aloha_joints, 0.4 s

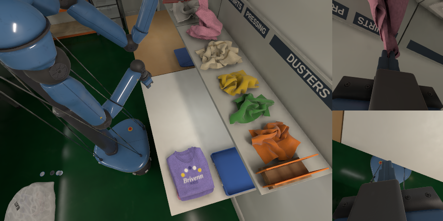R joints -43 -3 115 2 -97 13, 355 51 201, 16 20 -97, 52 -85 -9, 0. L joints 2 32 121 -2 -78 -164, 697 242 613, 96 6 -26, -13 96 -25, 4. Torso joints 831. Base. Camera 334 -628 1002, 9 50 -86, 97 -23 -3
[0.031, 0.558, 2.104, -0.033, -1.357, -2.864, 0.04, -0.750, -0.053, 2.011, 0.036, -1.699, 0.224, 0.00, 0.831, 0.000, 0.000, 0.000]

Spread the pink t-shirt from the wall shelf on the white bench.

[0.020, 0.601, 2.198, -0.006, -1.349, -2.847, 0.00, -0.751, -0.053, 2.012, 0.036, -1.698, 0.224, 0.00, 0.831, 0.000, 0.000, 0.000]
